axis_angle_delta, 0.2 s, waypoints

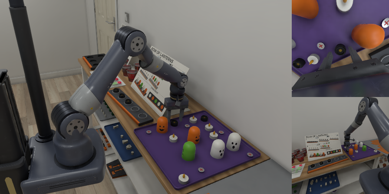R 555 156 38, 0 0 -100, -100 5 0, 54. Base. Camera 108 -792 738, 26 84 -48, 96 -28 2

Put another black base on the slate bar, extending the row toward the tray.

position: 0.0 0.0 -1.0; rotation: 0.14 -0.22 -0.96 0.5
base: 0.0 -0.1 0.0
